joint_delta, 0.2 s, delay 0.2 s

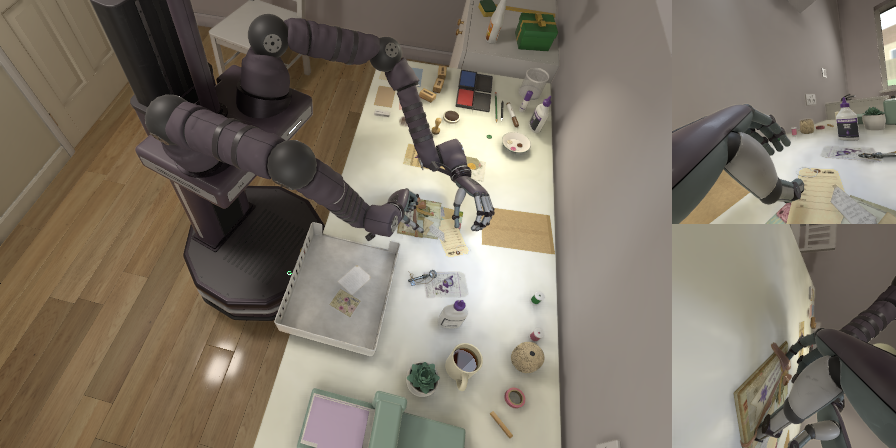R joints -2 76 6 96 -98 -31 -45, 602 148 13, 54 48 -69, -67 74 0, 70, tips 15 -16 140, 15 102 141, 7 35 80, -9 32 70, -22 32 63. L joints 46 87 36 72 -112 -38 47, 757 166 50, 32 -73 -60, -76 19 -63, 51, tips 15 -9 140, 21 -75 141, 4 -75 141, -12 -75 136, -28 -77 121. Torso joints 538. Camera 786 -651 1131, -28 48 -83, 86 52 0

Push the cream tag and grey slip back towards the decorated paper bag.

R499503497496497498505499t503500500i501499500m500500500r500500500l500500500 L514492487510490482505499t500501500i500500500m500500500r500500500l500500500
